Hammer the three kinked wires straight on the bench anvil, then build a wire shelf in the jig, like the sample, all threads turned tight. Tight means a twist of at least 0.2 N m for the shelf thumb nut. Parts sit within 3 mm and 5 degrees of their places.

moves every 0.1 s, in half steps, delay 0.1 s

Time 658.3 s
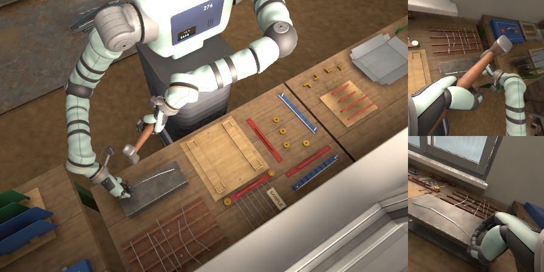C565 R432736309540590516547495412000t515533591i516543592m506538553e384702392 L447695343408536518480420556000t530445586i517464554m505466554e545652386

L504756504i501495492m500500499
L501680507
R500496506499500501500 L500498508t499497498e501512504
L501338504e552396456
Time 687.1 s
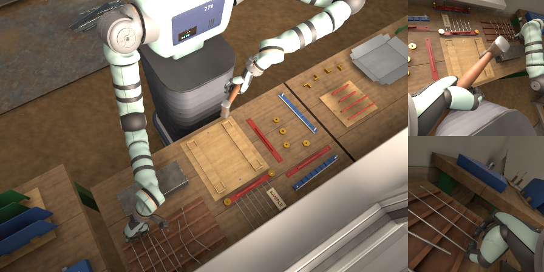C565 R442749270513597478413501451005t514526591i515552592m506537557e434712363 L514700392409537518479421557000t529445585i517464554m505466554e609646436

R500486503 Lt500497499
R500466503
R500442503m500500501
R500420503e511494488 Lm499500499
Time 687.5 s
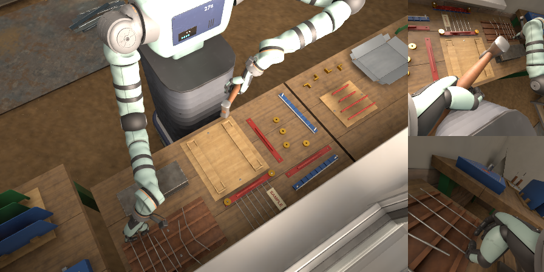C565 R442744271513597478413501451006t514526591i515553592m505537562e435712363 L514700392409537518479421557000t530445585i517464554m505466554e609646436

R501410501
R500408500
R499420501
R500440503
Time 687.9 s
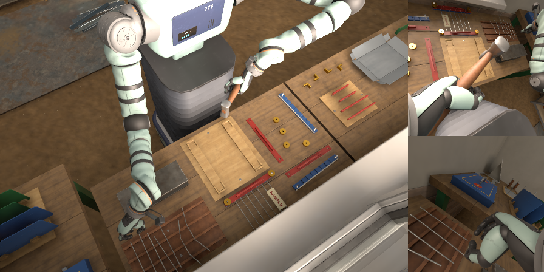C565 R442725270513597478413501450006t514526591i515553592m505537562e440709359 L514700392409537518479421557000t530445586i517464554m504466554e609646436

R500462503 Lm501499499
R499484501
hold
hold
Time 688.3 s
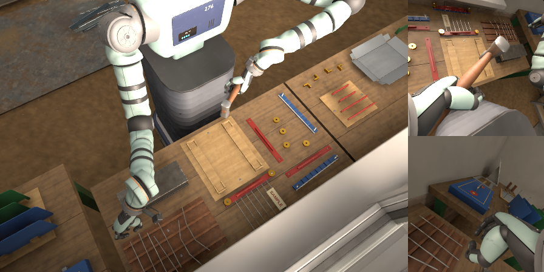C565 R442719271513597478413501450006t514526591i515553592m505537562e442708358 L514700392409537518479421557000t530445586i517464554m505466554e609646436

hold
Lm500500499 B500495500
B501484499
B501472499
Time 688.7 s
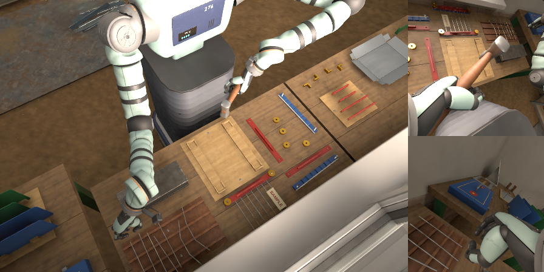C565 R441718270513597478413500451006t514526591i515553592m505537562e441708358 L513700392409537518480421557000t530445586i517464554m505466554e609646436

B501468499
B501475499
hold
hold
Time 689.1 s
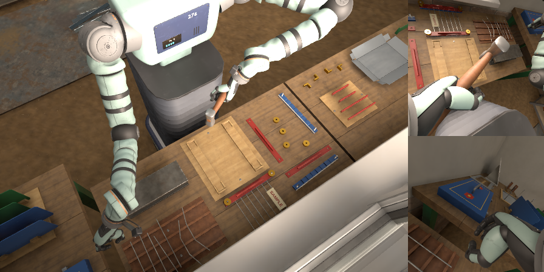C565 R428720262514597479413502451006t514526591i515553592m505537562e431708351 L500700383409538519479420557000t530445586i517464554m505466554e599646428

hold
hold
R492502497500500500500
hold
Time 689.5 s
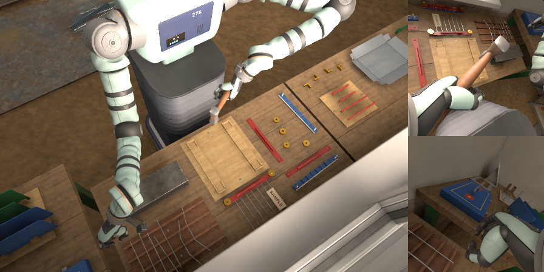C565 R432718264512597478413500451006t514526591i515553592m505537562e431708351 L504700385409537518480421557000t530445586i517464554m505466554e599646429

Lt498496498
hold
hold
hold
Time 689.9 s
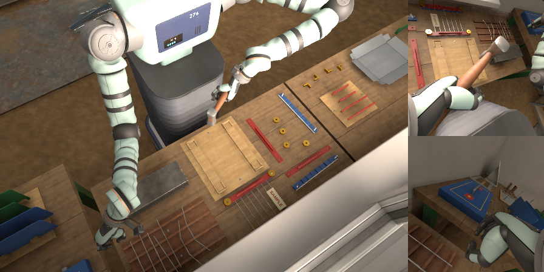C565 R431719263513597478413500451006t514526591i515553592m505537562e430708351 L503700385409537518479421557000t529445586i517464554m505466554e599646428

R522498504
R546502506501500501500
R570504509504498502500
R591502511
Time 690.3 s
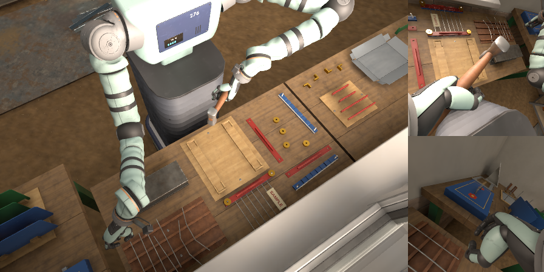C565 R438720264512597479413500451006t514526591i515553592m505537562e434708351 L503700385409537518479421557000t529445586i517464554m505466554e599646428

R598502513503498503500e552486498 Lm500501499
R600504512503498503500 Lt499497497
R600504512504498502500
R600506512 Lm500500499
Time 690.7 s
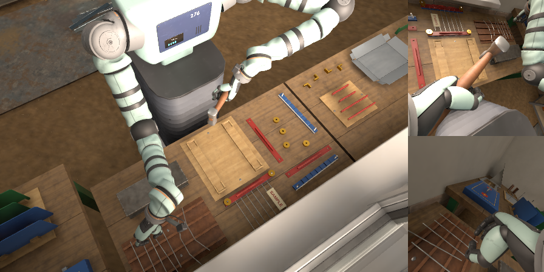C565 R463721267510598482414500449006t514526591i515553592m505537562e450704351 L503700385409537518479421557000t529445585i517464554m505467554e599646428

R597508512503498500500
R591512511503498500500
R576524509501498501500 Lt500497499
R556538508501498501500e517480490
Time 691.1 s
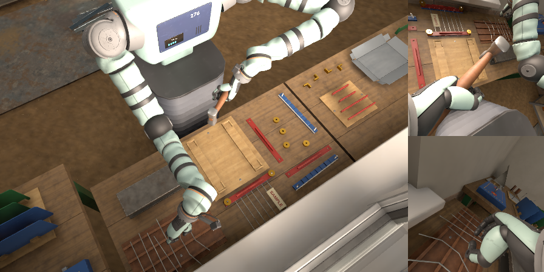C565 R481724269509598484414500449006t514526591i515553592m505537562e459699351 L503700385409537518479421557000t529445585i517464554m505467554e599646428

R535548506e503490489 Lm500499499
R514552504
R503554503 Lt499497498
R499550501
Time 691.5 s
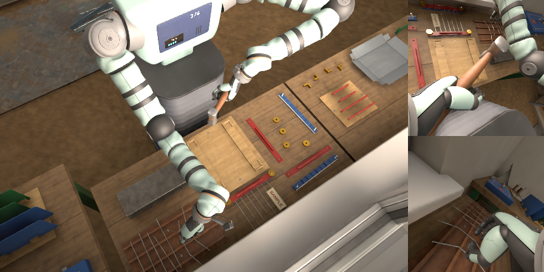C565 R488736269509598485415499448006t514526591i515553592m505537562e461697350 L503700385409537518479421557000t530445586i517464554m504466554e599646428

R499544501
R497536503
R497520503
hold
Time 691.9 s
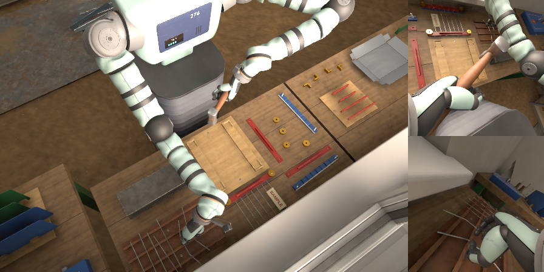C565 R488746269509598485415499448006t514526591i515553592m505537562e459697349 L503700385409537518479421557000t530445585i517464554m504466554e599646428

hold
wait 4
R496496501
hold
Li500496493
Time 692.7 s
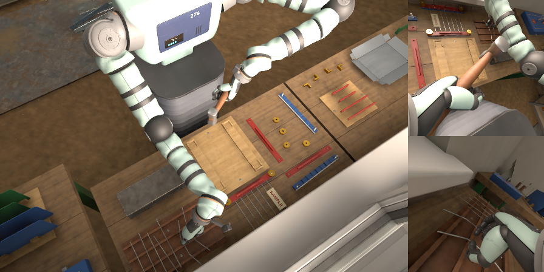C565 R488746269509598485415500448006t514526591i515553592m505537562e459697349 L503700385409537518479421557000t530445585i517464554m504466554e599646428

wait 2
R499504501
R499510501503500500500
R499510501
R499508501
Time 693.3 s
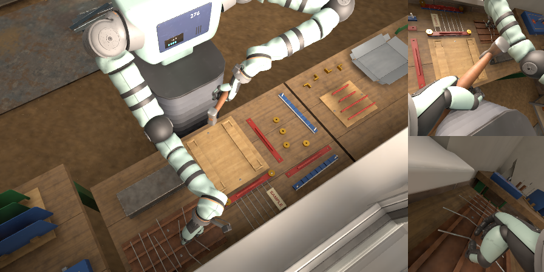C565 R488748269509599486415500448006t514526591i515553592m505537562e459697348 L503700385409537518479421557000t530445585i517464554m504466554e599646428

R497504503
Lt498498499i501496492
Ri499500500
hold
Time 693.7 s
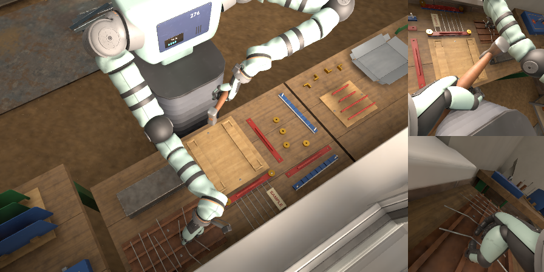C565 R488749269509599486415500448005t515527590i515552592m505537562e460696348 L503700385409537518479421557000t529445586i517464554m504466554e599646428

Rt500502500i500497500
Rt500504500i501495500
Lt499497498
Rt500503500i501495500
Rt500502500i500495500
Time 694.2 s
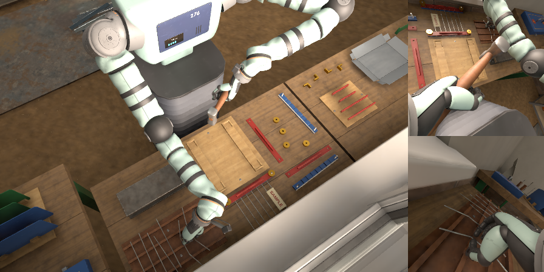C565 R488749269509599486415500448001t515529590i516548591m505537562e460696348 L503700385409537518479421557000t529445586i517464554m504466554e599646428

Rt500502500 Lm501500499
Rt500503500i500496500
hold
Rt500503500 Lt500497498m500500499
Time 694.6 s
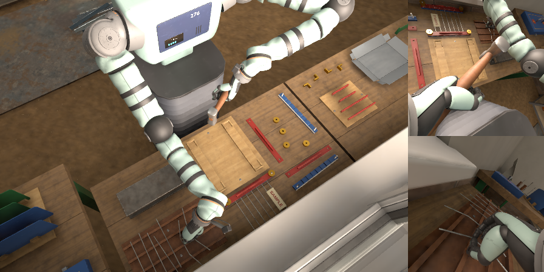C565 R488749269509599486415500448000t515532590i516544591m505537562e460696348 L503700385409537518479421557000t529445586i517464554m505466554e599646428

Rt500505497i501494496m500500499
Rt502512492i503488491m500500497
Rt503518488i504483486
Rm500500497
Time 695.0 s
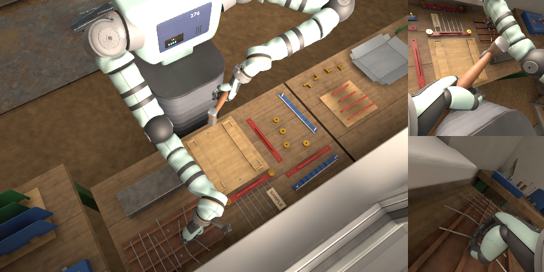C565 R488749269509599486415500448000t515533590i516543591m505537560e460696348 L503700385409537518479421557000t530445585i517464554m505466554e599646428

Rm500500497
hold
Rm500500497
Lm499500499
hold
R496496501m500500498
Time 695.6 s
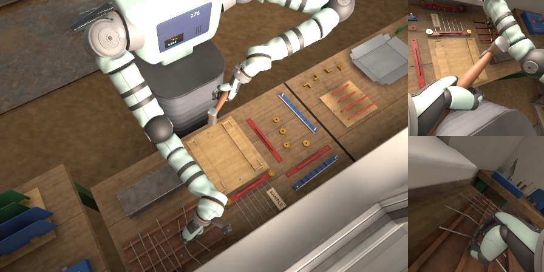C565 R488749269509599486415500448000t515533590i516543591m505537555e460696348 L503700385409537518479421557000t530445585i517464554m504466554e599646428

R497478500
R497452503t502516489i503484488m500501498 Lt499496498
R496426504500498500500t501512492i502488491
R490412507500494500500t501509495i502491494m500501498 Lm501500499
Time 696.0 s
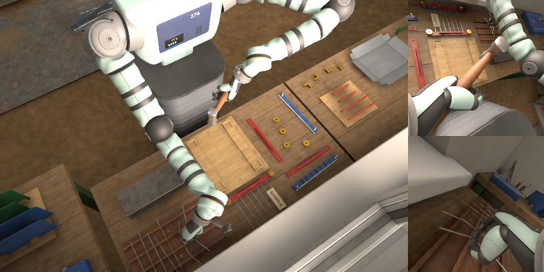C565 R488740269509599486415500447000t515533590i516543592m505538553e460698350 L503700385409537518479421557000t530445585i517464554m504466554e599646428

R465422515500486500500t501511493i502489492m500500499e478526517
R441442524500476500500t502513492i503487491
R428466528500468500500t502515490i503486489 Li501496493
R421486529500466500500t502517489i504484488m500500501e417550527
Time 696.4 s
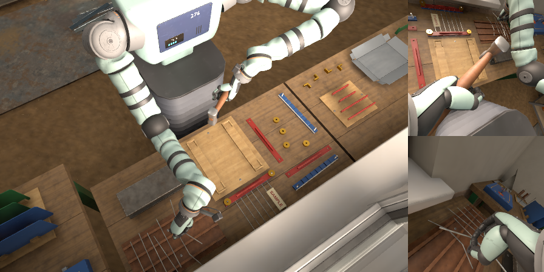C565 R477727274512598488425501434000t515533590i516543592m505538552e452706356 L503700385409537518479421557000t530445586i517464554m505466554e599646429

R418496531499466501500t502518487i504483486e394544520
R421500532500466500500e391534520
R421500532500464500500t503518487e398524525
R421498532500464500500e402518529
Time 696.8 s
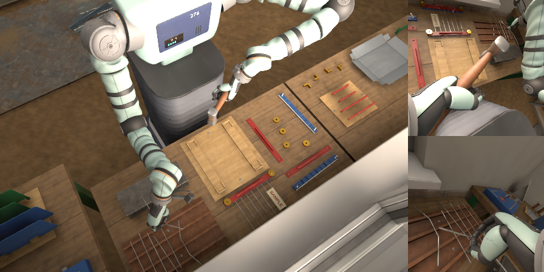C565 R460727280515598490445500416000t515533590i516543592m505538553e428715362 L503700385409537518479421557000t530445586i518464554m505466554e599646429

R421498532500466500500e404510531
R422500530500466500500e404502531
R428504528500468500500e406496531 Lt498497498
R436514525501472499500e415490531
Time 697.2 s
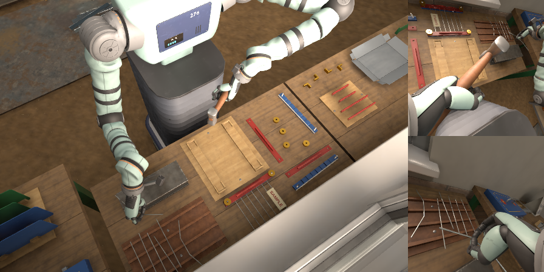C565 R445728286516598493466499406000t515533590i516543592m505538553e412716368 L503700385409537518479421557000t530445586i518464554m505466554e599646429

R461526517501482499500
R485530508t502515490i503486489
R497520503t501512492i502488491m500500499 Lm499500498
Rt501508495i502492494
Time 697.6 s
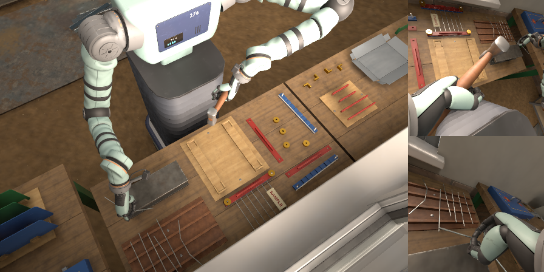C565 R438733289517598496477500403000t515533590i516543592m505538553e399715374 L503700385409537518479421557000t529445585i518464554m505466554e599646428

hold
hold
Rm500500501
hold
Li500496492m501499499
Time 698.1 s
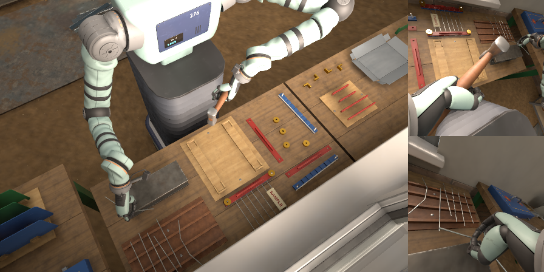C565 R438734289517598496477500403000t515532590i516543592m505538553e399715374 L503700385409537518479421557000t529445585i518464554m504466553e599646428

Lt499498499
hold
R499502501497496497500
R500508500496492496500
R500512500496494496500 Lm500500499
R501510501496496496500 Lt500497498
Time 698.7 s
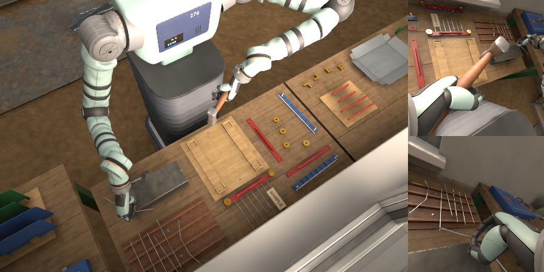C565 R438735289519598495479499402000t515532590i516543592m505538553e397714375 L503700385409537518479421557000t529445586i517464554m505466554e599646428

R500504503
R500500503
hold
hold
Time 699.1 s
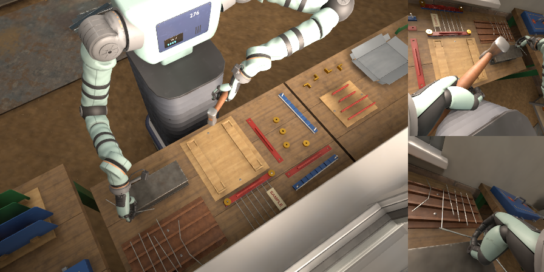C565 R438737289521598494481498402000t515532590i516543591m505538553e396714376 L503700385409537518479421557000t530445586i517464554m505466554e599646428

Rt500506496i501494496
Rt500502499i500498499
Rt500499500i500501500 Li501496492
Lt499497498
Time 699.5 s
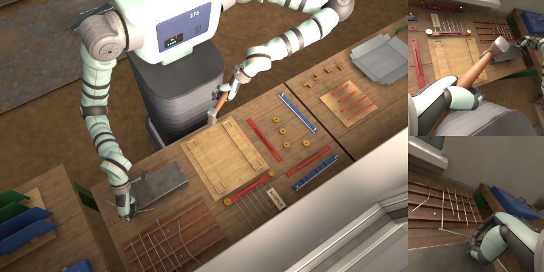C565 R438737289521598494481498402000t515532590i516543592m505538553e396714376 L503700385409537518479421557000t530445586i517464554m505466554e599646428

Rt500498500i500502500
Rt500497500i499503500
Rt500494500i499508500m500500501
Rt500491500i499511500m500500502
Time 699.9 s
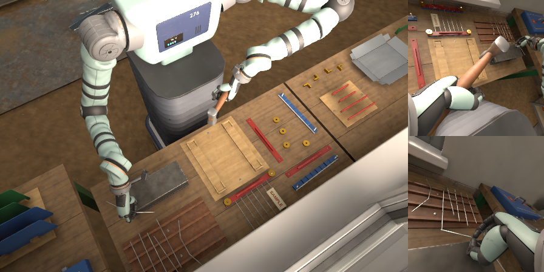C565 R438737289521598494481498402000t515530590i516546592m505538553e396714376 L503700385409537518479421557000t530445585i517464554m505466554e599646428

Rt499492500m500498506
Rm500498506
R499494501m500499506
R497476503t500498501
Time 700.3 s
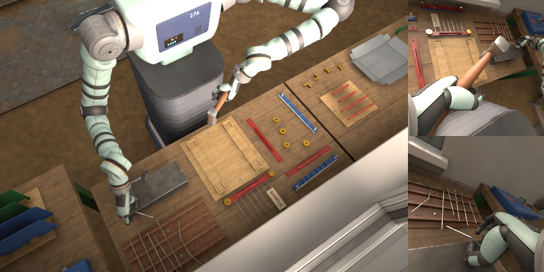C565 R438737289521598494481498402011t514522590i515556592m505536559e396714376 L503700385409537518479421557000t530445585i517464554m505466554e599646428

R490458504500500497500t500500501m500501503
R460462512499502490500t500502500
R425476519499504484500
R407486525498504480500
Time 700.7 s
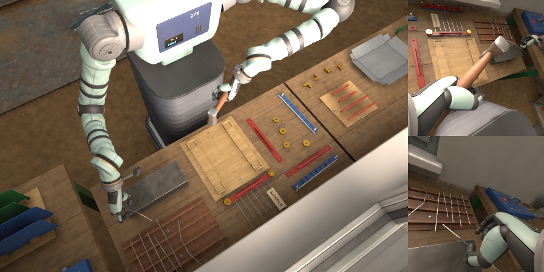C565 R430730291528596493479499402011t514522590i515556592m505537562e390712380 L503700385409537518479421557000t530445585i517464554m505466554e599646428

R404494525497504479500
R417504521497504481500
R440516517498502486500
R470526508498502491500
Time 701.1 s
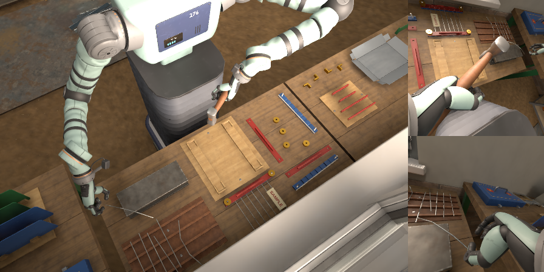C565 R412731295541591491477500403011t514523590i515556592m505537562e379708392 L503700385409537518479421557000t530445585i517464554m505466554e599646428

R497530503
R504518502
hold
hold
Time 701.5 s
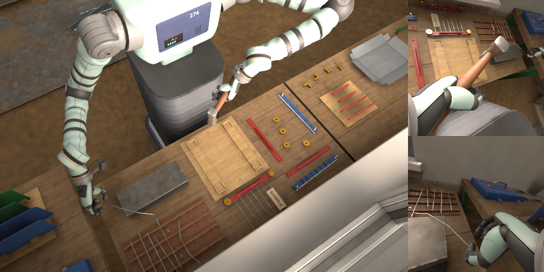C565 R412736295542590490477500403011t514523590i515556592m505537562e381709394 L503700385409537518479421557000t530445585i517464554m505466554e599646428

hold
hold
hold
Lt498496498
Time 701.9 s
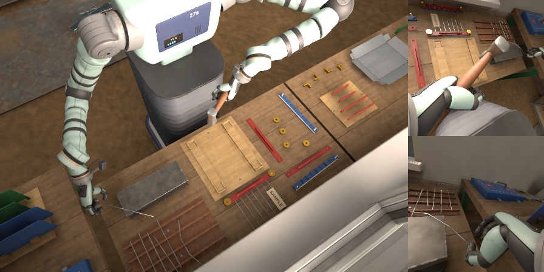C565 R412736295542590490477500403011t514523590i515556592m505537562e381709394 L503700385409537518479421557000t530445585i517464554m505466554e599646428

hold
hold
hold
Lt499497498
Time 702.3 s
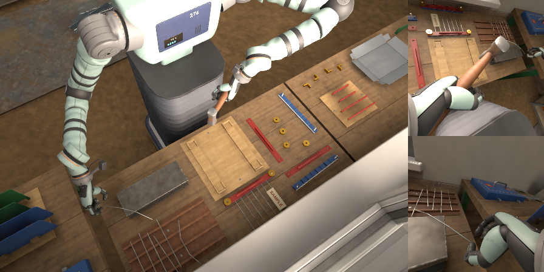C565 R412736295542590490477500403011t514523590i515556592m505537562e381709394 L503700385409537518479421557000t529445586i517464554m505466554e599646428

hold
hold
hold
hold
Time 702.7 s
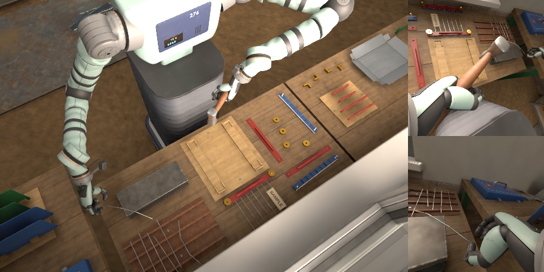C565 R412736295542590490477500403011t514523590i515556592m505537562e381709394 L503700385409537518479421557000t529445585i517464554m505466554e599646428

hold
hold
hold
hold
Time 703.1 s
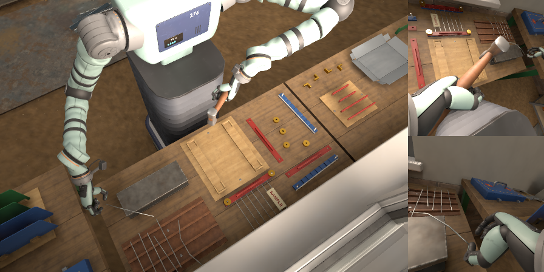C565 R412736295542590490477500403011t514523590i515556592m505537562e381709394 L503700385409537518479421557000t529445585i517464554m505466554e599646428

hold
hold
hold
Li500495493
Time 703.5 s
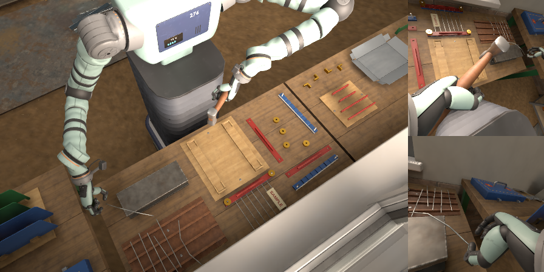C565 R412736295542590490477500403011t514523590i515556592m505537562e381709394 L503700385409537518479421557000t529445585i517464554m505466554e599646428

hold
hold
hold
hold
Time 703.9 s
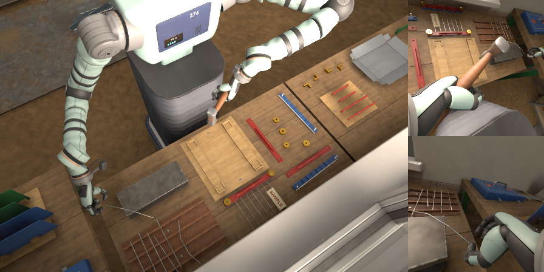C565 R412736295542590490477500403011t514523590i515556592m505537562e381709394 L503700385409537518479421557000t529445585i517464554m505466554e599646428

Li501496492
Lt500498499
hold
hold
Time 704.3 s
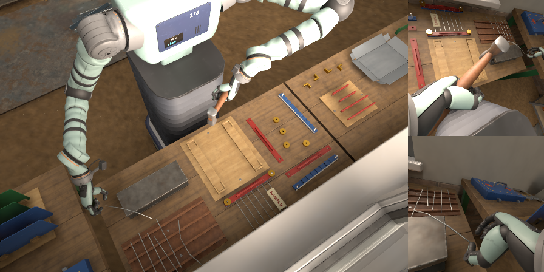C565 R412736295542590490477500403011t514523590i515556592m505537562e381709394 L503700385409537518479421557000t530445586i517464554m505466554e599646428

hold
hold
Lm499501500
Lt499497498i501496492
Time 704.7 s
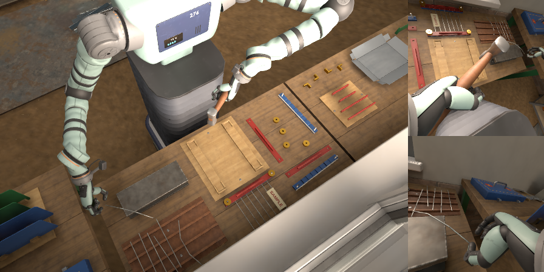C565 R412736295542590490477500403011t514523590i515556592m505537562e381709394 L503700385409537518479421557000t530445586i517464554m505466554e599646428

hold
Lm500500499
hold
hold
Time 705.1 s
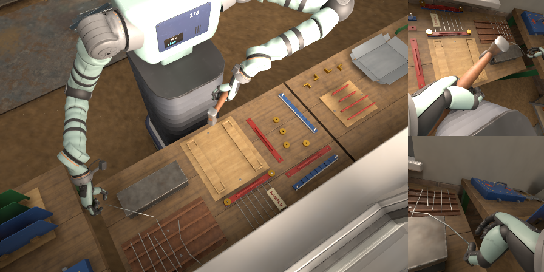C565 R412736295542590490477500403011t514523590i515556592m505537562e381709394 L503700385409537518479421557000t530445586i518464554m504467554e599646428

R507508499i500499500 Lm501499499
R513518496499500501500t500501500i500498500
R513520496t501507498i501492497m500500498
R509516498t500501500i500499500m500499500
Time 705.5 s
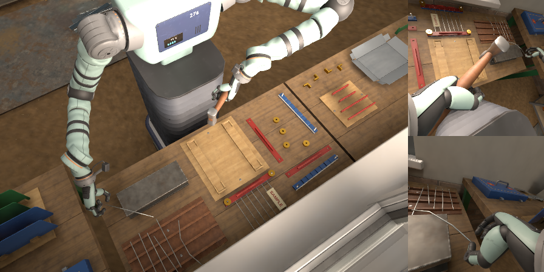C565 R414739294541591490477499403008t514525590i515553591m505537562e383711393 L503700385409537518479421557000t530445586i518464554m505466554e599646428

R504506502t501506498i501494498m500500499
Rt500499501i500502501m500500501
Rt500501500i500498500
Rt499497501i499503501
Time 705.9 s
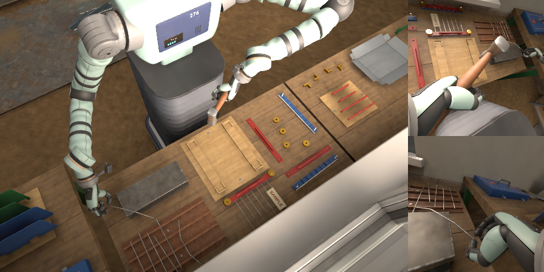C565 R414741294541591489477499403004t515528590i515551591m505536562e384711393 L503700385409537518479421557000t530445586i518464554m505466554e599646428

Rt500498501
hold
hold
Rt500501500
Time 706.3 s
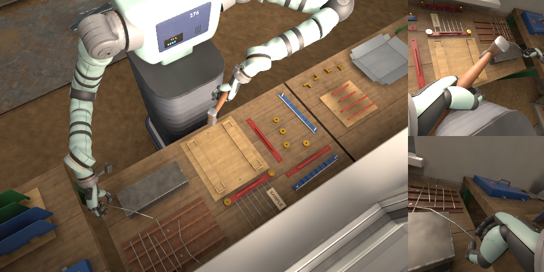C565 R414741294541591489477499403007t515525591i515553591m505537562e384711393 L503700385409537518479421557000t530445586i518464554m505466554e599646428

Rt500506500i501496501
hold
Rt500504500i501495500
Rt500502500i500494500
